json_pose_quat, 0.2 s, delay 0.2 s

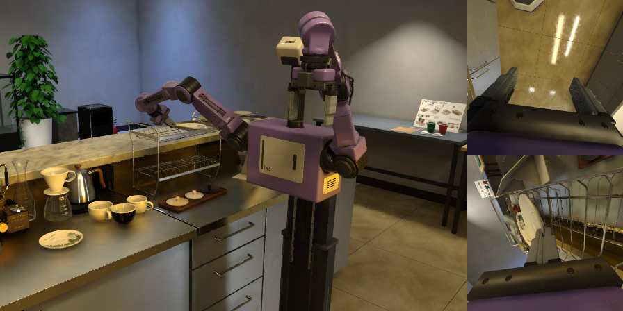R -9 -771 335, -79 1 -61, 61 0 -79, 3. L 483 329 581, 0 0 -100, 0 100 0, 94. Base. Camera 1440 919 773, -73 -64 -26, -67 75 3
{"right": {"position": [-0.009, -0.771, 0.335], "rotation": [0.312, -0.637, -0.633, 0.310], "gripper": 0.003}, "left": {"position": [0.483, 0.329, 0.581], "rotation": [0.000, 0.000, -1.000, 0.000], "gripper": 0.094}, "base": [0.000, 0.000, 0.000]}

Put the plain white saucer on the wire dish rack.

{"right": {"position": [-0.014, -0.768, 0.308], "rotation": [0.313, -0.637, -0.633, 0.310], "gripper": 0.000}}
